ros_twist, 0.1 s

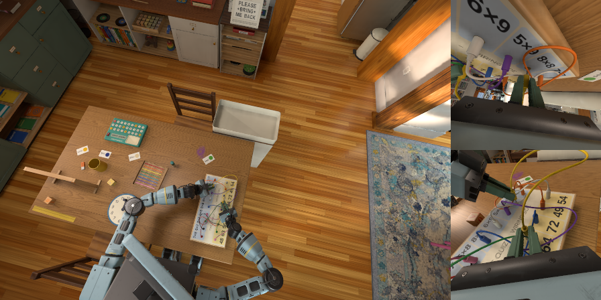R 551 -228 82, 70 47 -53, 56 -83 0, 11. L 649 -126 82, 41 -58 -70, 82 57 0, 12. Base. Camera 446 -217 1417, 34 4 -94, 21 -98 4

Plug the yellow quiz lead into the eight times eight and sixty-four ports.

right_twist: {linear: {x: -0.002, y: 0.003, z: -0.024}, angular: {x: 0.00, y: 0.00, z: 0.00}}
right_gripper: {position: 0.000}
left_twist: {linear: {x: 0.003, y: 0.003, z: -0.023}, angular: {x: 0.00, y: 0.00, z: 0.00}}
left_gripper: {position: 0.000}
cmd_vel: {linear: {x: 0.000, y: 0.000}, angular: {z: 0.00}}
